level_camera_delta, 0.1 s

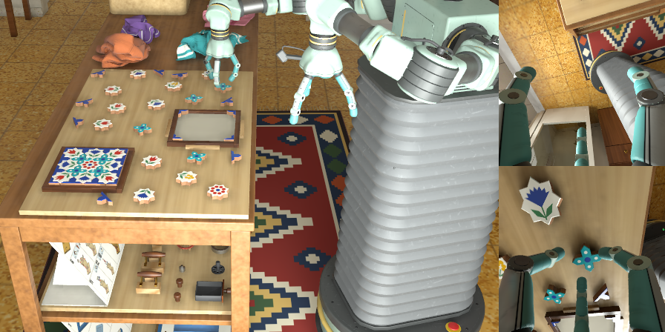R -89 966 2049, -1 100 0, 76 1 -65, 59, tips 0 -38 146, 32 19 147, -32 19 146. L 164 708 1359, 0 100 0, -26 0 97, 142, tips 0 82 147, 71 -41 147, -71 -41 147. Base. Camera 1018, 1 54 84, 100 -1 0

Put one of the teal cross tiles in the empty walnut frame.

R499514502499502499492t500504500i496498500m504498500 L500500500500500500500 B500500500
